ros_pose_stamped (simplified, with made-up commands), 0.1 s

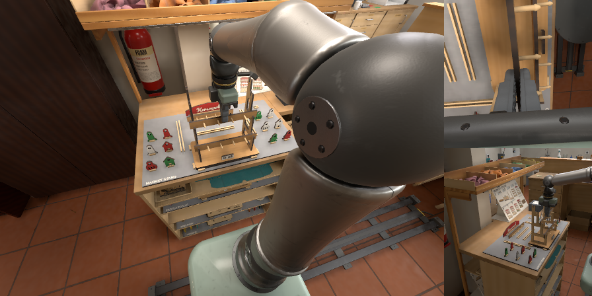R 427 0 192, 0 0 -100, -100 0 0, 5. Base. Camera 7 129 551, 62 -18 -76, -28 -96 0
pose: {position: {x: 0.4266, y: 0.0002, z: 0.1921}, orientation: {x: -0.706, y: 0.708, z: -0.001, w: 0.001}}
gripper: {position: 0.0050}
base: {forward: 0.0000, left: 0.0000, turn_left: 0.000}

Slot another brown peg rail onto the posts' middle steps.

pose: {position: {x: 0.4266, y: 0.0002, z: 0.1898}, orientation: {x: -0.706, y: 0.708, z: -0.002, w: 0.002}}
gripper: {position: 0.0000}
base: {forward: 0.0000, left: 0.0001, turn_left: 0.000}
